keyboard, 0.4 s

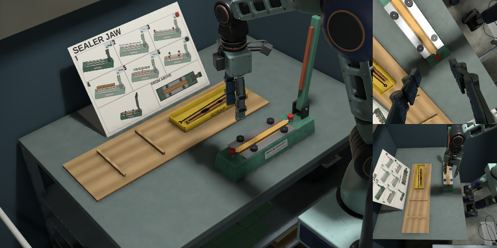R 59 925 1257, 0 100 1, 29 1 -96, 60. Base. Camera 1151, -5 61 79, 100 8 0

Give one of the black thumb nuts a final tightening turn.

esc
